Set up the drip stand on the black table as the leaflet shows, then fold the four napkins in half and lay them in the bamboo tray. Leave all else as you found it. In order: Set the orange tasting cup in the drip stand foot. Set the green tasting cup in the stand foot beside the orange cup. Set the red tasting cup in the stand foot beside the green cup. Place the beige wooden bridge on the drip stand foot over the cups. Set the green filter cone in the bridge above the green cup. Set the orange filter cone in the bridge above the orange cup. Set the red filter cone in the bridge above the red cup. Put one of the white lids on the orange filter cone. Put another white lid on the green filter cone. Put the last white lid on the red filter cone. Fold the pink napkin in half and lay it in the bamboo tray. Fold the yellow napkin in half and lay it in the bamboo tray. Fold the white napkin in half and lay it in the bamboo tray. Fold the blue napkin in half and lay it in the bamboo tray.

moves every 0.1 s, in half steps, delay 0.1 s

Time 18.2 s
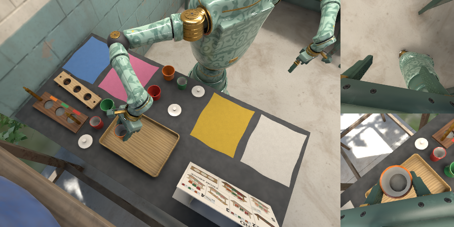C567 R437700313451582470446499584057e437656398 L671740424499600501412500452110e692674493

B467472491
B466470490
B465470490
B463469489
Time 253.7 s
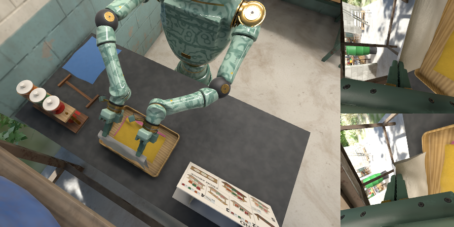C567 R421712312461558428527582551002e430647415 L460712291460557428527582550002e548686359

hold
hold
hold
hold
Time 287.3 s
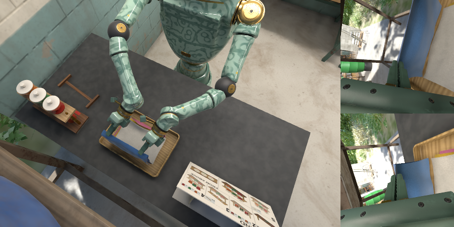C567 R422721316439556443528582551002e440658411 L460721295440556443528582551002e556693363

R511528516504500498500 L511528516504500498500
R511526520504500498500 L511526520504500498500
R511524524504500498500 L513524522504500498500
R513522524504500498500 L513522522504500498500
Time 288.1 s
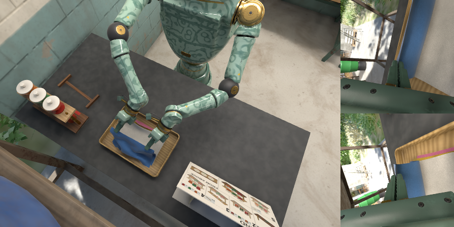C567 R427733325442561446530578555002e438661412 L466733304441561447530578555002e562700367

R511522522502502498500 L511522522502500498500
R513522524504500500500 L513524524
R513520524 L513520524502500500500
R511520524502500498500 L513520524504500498500
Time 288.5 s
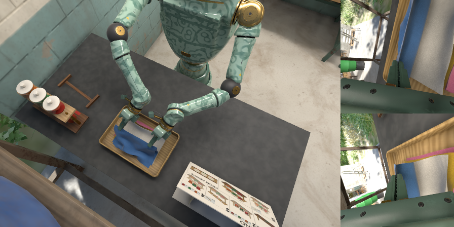C567 R430738330442562448531576557002e437662413 L468738309442562448531577556002e566704369

R513520524502500498500 L513520524
R513520526 L513520524
R515518525502500500500 L513520526502500500500
R513518526504502498500 L513518526504500498500
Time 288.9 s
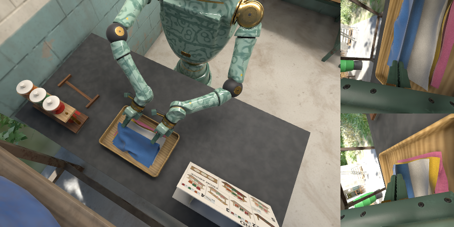C567 R433743335443563448531575558002e436663413 L471743315442564449532575558002e569707371

R513518528504502498500 L515516525
R513516528504500498500 L515516525502500498500
R511512522 L511512522
R509508516 L509508516502500500500
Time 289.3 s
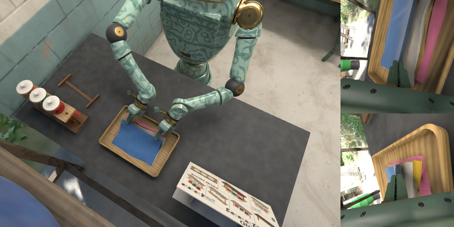C567 R436747341443566450533573559002e435663414 L474747320443565450533574559002e573710374

hold
L502500504
R500498502
hold
L500498500
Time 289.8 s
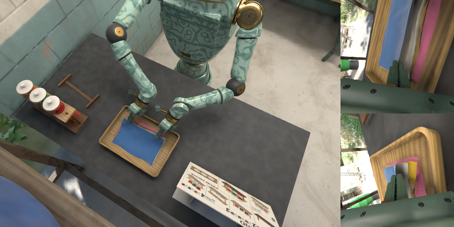C567 R436747342443566450533573559002e435663414 L475747321443566450533573560002e574710374

hold
L500498500
hold
hold
R500500500500500500522 L500498500500500500522
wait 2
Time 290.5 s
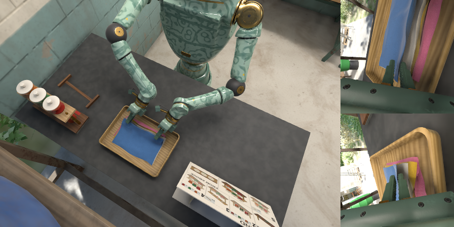C567 R436747342443566450533573560024e435663414 L475747321443566450533573560024e573710374

hold
hold
hold
R504488510502500500503 L504488510502500498503
R509476518504500498507 L511478520504500498507
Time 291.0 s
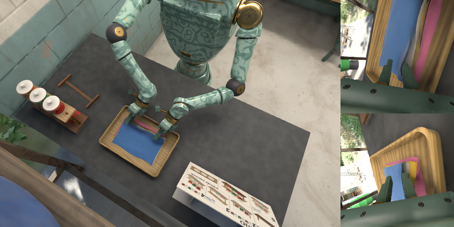C567 R437746343444566451533573560031e435662414 L475745322444567451533572560031e574710374

R515464527506500496500 L515466527506500498500
R519456533510500496505 L517456533510500496505
R519454535512500494500 L517452535512500494500
R519452537514500493513 L519452537512500492513
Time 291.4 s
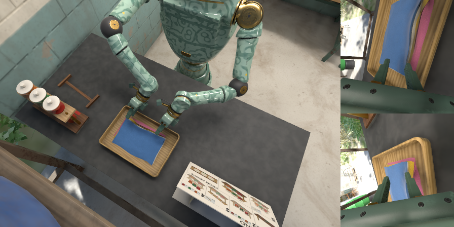C567 R441736350447572456536567565048e431653415 L479736329446572456536567566048e577709373

R520454539514500493500 L520454539514500491500
R522454539514500493513 L520456539514500493513
R522456539514500493500 L522456541514500493500
R522456541514502493513 L522456543514500491513
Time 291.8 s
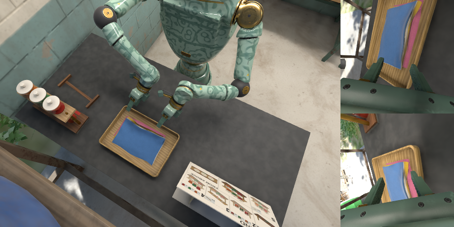C567 R445727358450578462538559571062e428643418 L483727337450578462538559571062e578708371

R524458543514502491500 L522458543514500491500
R524460545514500491514 L524458543514500493514
R526464547514500493500 L524464545514500493500
R528466549514500493514 L526466549514500491514
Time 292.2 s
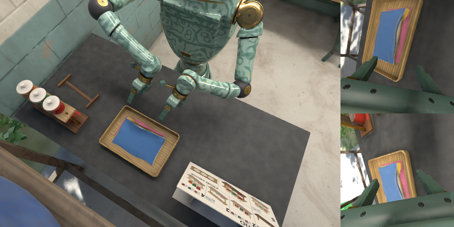C567 R450719367455584470542550576089e426635421 L489719346454584470541550576089e578705368

R528468551516500493500 L526468553514502491500
R526472551514500493507 L526472551514502491507
R522478541512500494500 L522480541512500494500
R515486529510502496500 L515486531510500496500
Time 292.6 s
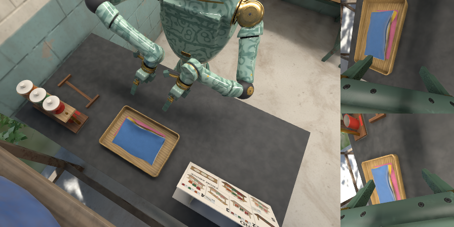C567 R456713378459589479544540581110e424629424 L494713356459588478544540580110e579700365

R509492516 L509494518
hold
hold
hold
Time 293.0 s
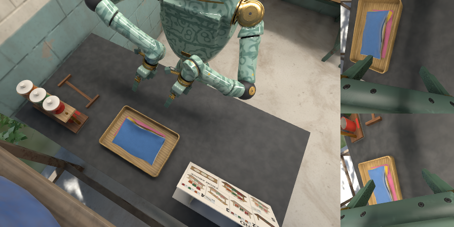C567 R457712380460589481545538581110e424629424 L495712358460589481545538581110e580699364

L500498502
hold
hold
hold
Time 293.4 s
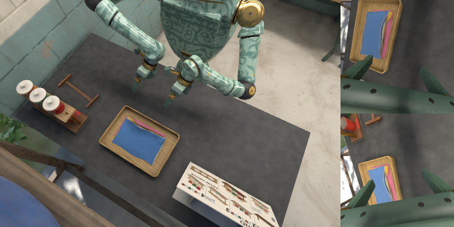C567 R457712380460589481545538581110e424629424 L495712359460589481545538581110e580699363

hold
hold
hold
hold
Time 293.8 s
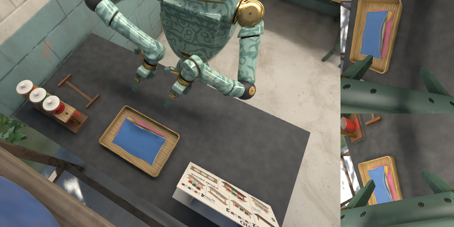C567 R457712380460589481545538581110e424629424 L495712359460589481545538581110e580699363

done
